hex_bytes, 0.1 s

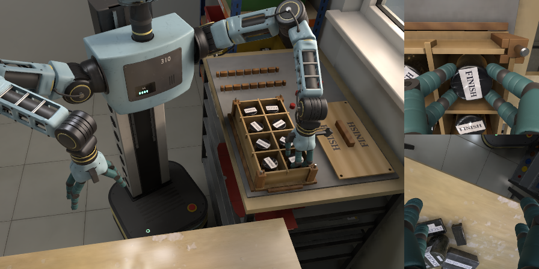R -262 774 535, 0 100 0, 85 0 53, 112, tips 19 -66 131, 19 66 131, -19 66 131, -19 -66 131. L 325 892 745, 0 100 0, 16 0 -99, 33, tips 19 24 130, 19 -25 131, -19 -25 131, -19 24 131. Base. Camera 980, 1 72 69, 100 -2 0

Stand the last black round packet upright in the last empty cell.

800800800800800800000800800800800800800800800800800800800800800800800800800D66800800800800800800800800800800800800800800800
